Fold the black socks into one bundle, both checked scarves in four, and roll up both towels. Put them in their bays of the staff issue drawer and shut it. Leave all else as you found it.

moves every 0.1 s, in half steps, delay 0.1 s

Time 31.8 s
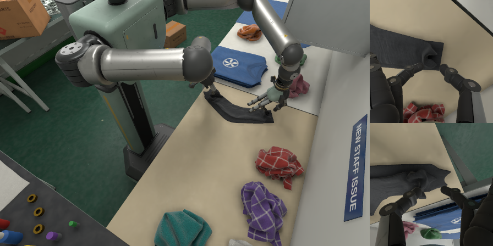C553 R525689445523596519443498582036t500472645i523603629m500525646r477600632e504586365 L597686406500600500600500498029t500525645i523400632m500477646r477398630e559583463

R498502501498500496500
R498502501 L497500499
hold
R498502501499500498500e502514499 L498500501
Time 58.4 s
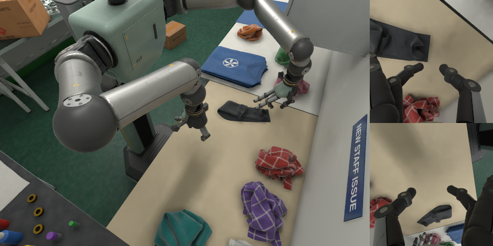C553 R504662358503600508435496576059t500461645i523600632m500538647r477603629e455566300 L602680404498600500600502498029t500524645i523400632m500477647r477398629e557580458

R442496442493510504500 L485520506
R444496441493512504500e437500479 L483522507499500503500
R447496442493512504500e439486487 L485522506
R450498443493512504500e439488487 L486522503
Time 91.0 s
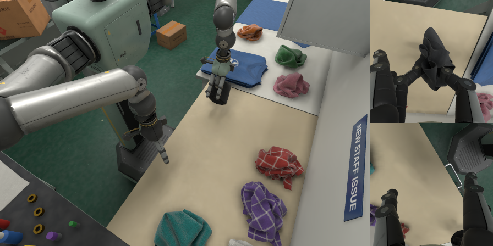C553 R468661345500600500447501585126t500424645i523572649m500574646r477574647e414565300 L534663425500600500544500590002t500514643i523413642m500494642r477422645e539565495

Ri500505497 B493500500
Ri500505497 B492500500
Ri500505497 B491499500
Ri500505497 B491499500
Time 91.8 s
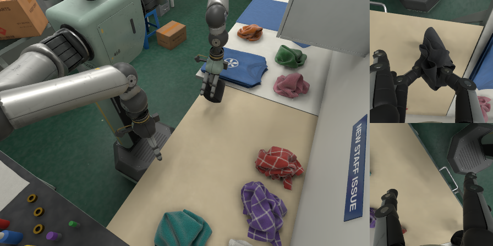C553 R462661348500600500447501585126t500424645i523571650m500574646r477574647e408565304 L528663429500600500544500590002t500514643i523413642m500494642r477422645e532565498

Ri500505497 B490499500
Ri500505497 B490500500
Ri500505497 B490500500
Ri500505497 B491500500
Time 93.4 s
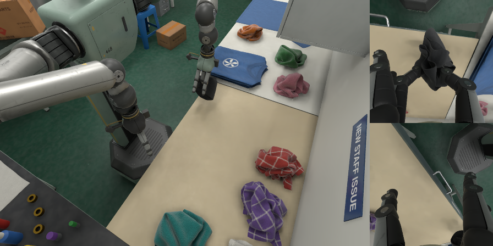C553 R453661352500600500447501585126t500424645i523571650m500574646r477574647e399565308 L519663433500600500544500590002t500514643i523413642m500494642r477422645e523565502

B493500500
Ri500506496 B492500500
Ri500505497 B491499500
Ri500505497 B490499500
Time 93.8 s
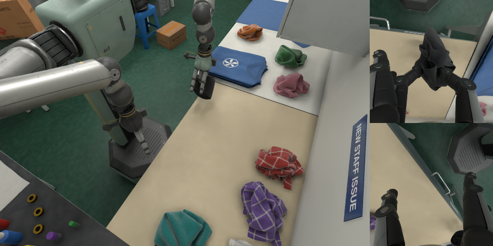C553 R450661354501600500447501585126t500424645i523571650m500574646r477574647e396565310 L516663435500600500544500590002t500514643i523413642m500494642r477422645e520565504

Ri500505497 B490500500
Ri500505497 B490500500
Ri500505497 B490500500
Ri500505497 B490499500
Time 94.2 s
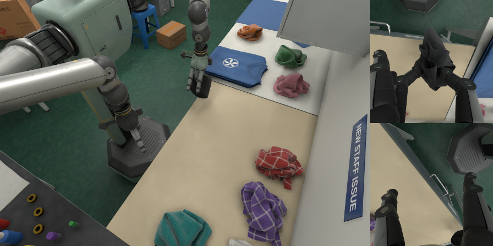C553 R446661356501600500447501585126t500424645i523571650m500574646r477574647e392565311 L512663436500600500544500590002t500514643i523413642m500494642r477422645e516565505

Ri500505497 B490499500
Ri500506496 B490500500
B491500500
Ri500505497 B492500500
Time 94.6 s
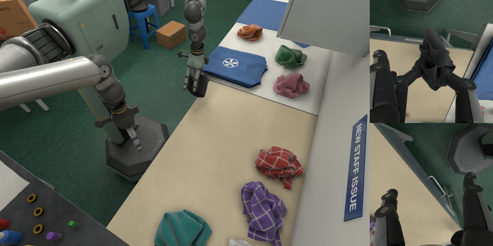C553 R442661357501600500447501585126t500424645i523571650m500574646r477574647e388565313 L508663438500600500544500590002t500514643i523413642m500494642r477422645e512565507

Ri500505497 B493500500
Ri500505497 B493500500
Ri500505497 B494499500
Ri500505497 B496499500
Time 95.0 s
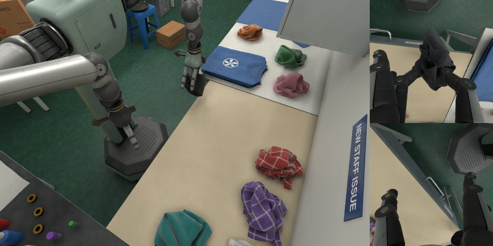C553 R439661359500600499447501585126t500424645i523571650m500574646r477574647e385565315 L505663440500600500544500590002t500514643i523413642m500494642r477422645e509565509

Ri500505497 B497500500
Ri500505497
Ri500506496
Ri500505497 B499500500
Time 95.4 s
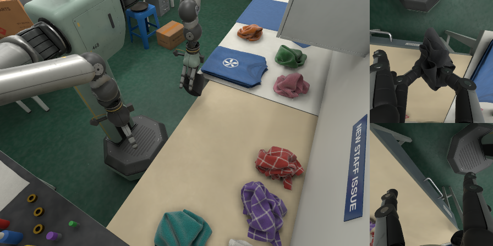C553 R437661359501600500447501585126t500424645i523571650m500574646r477574647e384565315 L504663440500600500544500590002t500514643i523413642m500494642r477422645e508565509

Ri500506496 B498500500
Ri500505497 B496500500
Ri500506496 B495500500
Ri500506496 B493500500
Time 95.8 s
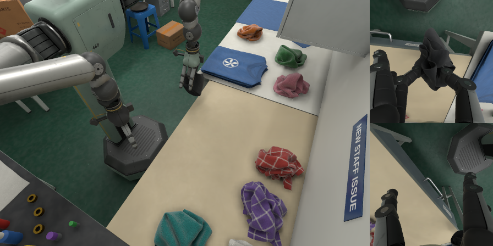C553 R437661360500600500447501585126t500424645i523571650m500574646r477574647e383565316 L503663441500600500544500590002t500514643i523413642m500494642r477422645e507565510

Ri500505497 B492499500
Ri500505497 B492499500
Ri500505497 B492500500
Ri500505497 B490500500
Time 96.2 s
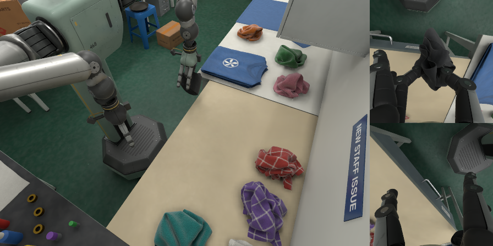C553 R434661361501600499447501585126t500424645i523571650m500574646r477574647e380565317 L500663442500600500544500590002t500514643i523413642m500494642r477422645e504565511

Ri500505497 B489500500
Ri500506496 B490499500
Ri500506496 B490499500
Ri500505497 B490500500
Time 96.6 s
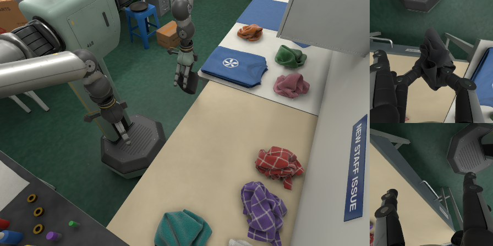C553 R430661363500600499447501585126t500424645i523571650m500574646r477574647e376565319 L496663444500600500544500590002t500514643i523413642m500494642r477422645e501565513

Ri500505497 B490500500
Ri500505497 B490500500
Ri500505497 B490499500
Ri500506496 B491500500
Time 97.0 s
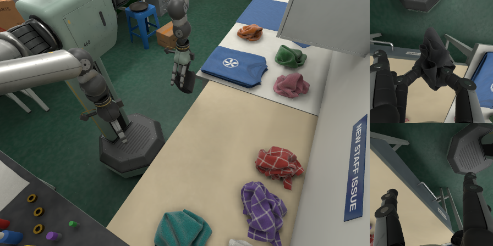C553 R426661365500600500447501585126t500424645i523571650m500574646r477574647e372565321 L492663446500600500544500590002t500514643i523413642m500494642r477422645e497565515

Ri500505497 B492500500
Ri500505497 B494500500
Ri500505497 B495499500
Ri500505497 B496500500
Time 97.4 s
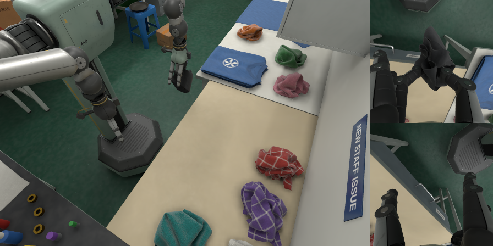C553 R423661367501600499447501585126t500424645i523571650m500574646r477574647e369565323 L489663448500600500544500590002t500514643i523413642m500494642r477422645e493565517

Ri500506496 B497500500
Ri500505497
Ri500506496
Ri500505497 B499500500
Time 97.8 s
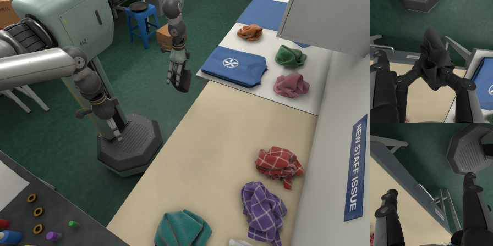C553 R422661367501600499447501585126t500424645i523571650m500574646r477574647e368565323 L488663448500600500544500590002t500514643i523413642m500494642r477422645e492565517

Ri500506496 B497500500
B496500500
Ri500505497 B495500500
Ri500505497 B494500500
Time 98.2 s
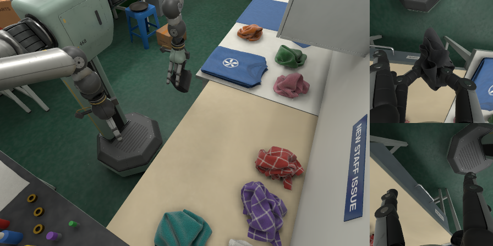C553 R421661368500600500447501585126t500424645i523571650m500574646r477574647e367565323 L487663448500600500544500590002t500514643i523413642m500494642r477422645e491565518

Ri500505497 B492500500
Ri500505497 B491499500
Ri500506496 B491499500
Ri500505497 B491500500
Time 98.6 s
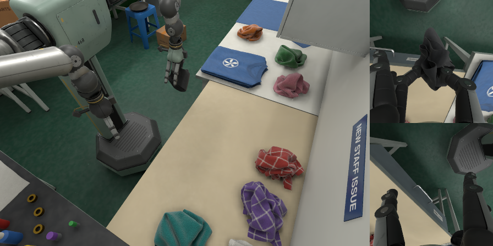C553 R418661369500600500447501585126t500424645i523571650m500574646r477574647e364565325 L484663450500600500544500590002t500514643i523413642m500494642r477422645e488565519

Ri500506496 B490500500
Ri500505497 B490500500
Ri500505497 B490500500
Ri500505497 B490499500
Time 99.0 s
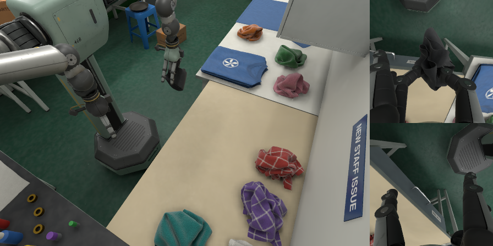C553 R414661371500600499447501585126t500424645i523571650m500574646r477574647e360565327 L480663452500600500544500590002t500514643i523413642m500494642r477422645e485565521

Ri500505497 B490499500
Ri500506496 B490500500
Ri500505497 B491500500
Ri500506496 B492500500
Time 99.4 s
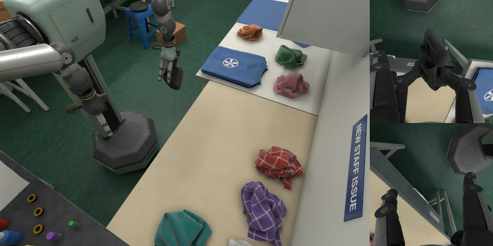C553 R410661373501600500447501585126t500424645i523571650m500574646r477574647e356565329 L476663454500600500544500590002t500514643i523413642m500494642r477422645e481565523

Ri500505497 B493500500
Ri500505497 B494500500
Ri500505497 B495499500
Ri500505497 B496499500
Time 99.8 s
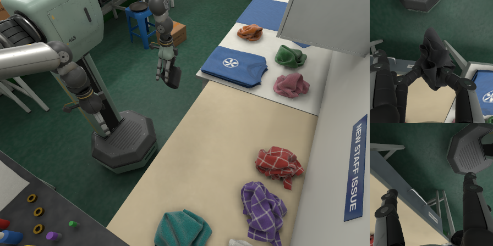C553 R407661374500600499447501585126t500424645i523571650m500574646r477574647e354565330 L473663455500600500544500590002t500514643i523413642m500494642r477422645e478565524

Ri500506496
Ri500505497
Ri500506496 B499500500
Ri500505497 B498500500
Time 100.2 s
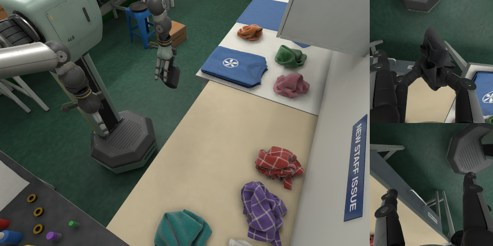C553 R406661374501600500447501585126t500424645i523571650m500574646r477574647e353565330 L472663455500600500544500590002t500514643i523413642m500494642r477422645e477565524

Ri500506496 B496500500
B495500500
Ri500505497 B494500500
Ri500505497 B493500500
